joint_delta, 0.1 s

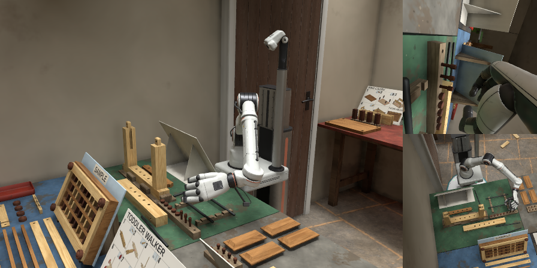R joints -55 41 88 -109 91 33, 626 332 882, 36 -84 -42, 93 33 14, 12, tips 24 43 155, 25 90 157, 9 62 105, -14 57 93, -30 56 84. Torso joints 392. Base. Camera 1351 1583 1595, -52 -81 -29, -84 54 0

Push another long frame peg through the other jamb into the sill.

R493524463505473419499t500500500i500500500m500500500r500500499l500500500 B500500500
